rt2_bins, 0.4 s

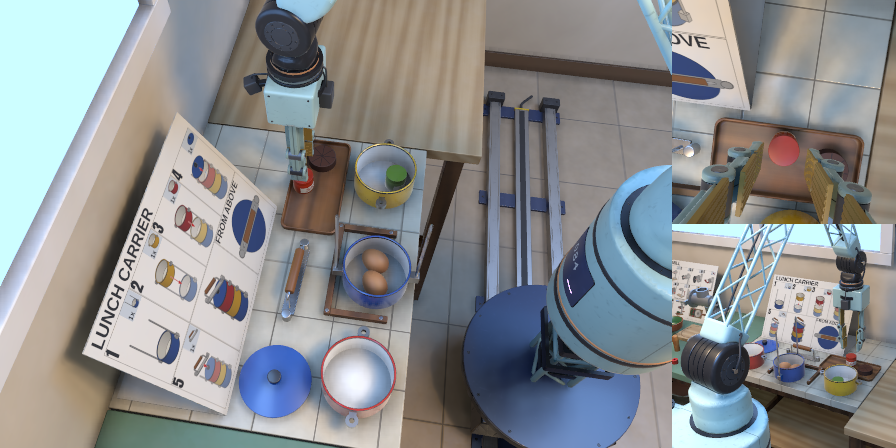R 699 -100 941, 0 0 -100, -1 -100 0, 51. Camera 542 559 1836, 7 -50 -86, -99 -15 1

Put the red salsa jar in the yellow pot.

0 128 127 110 128 128 128 182
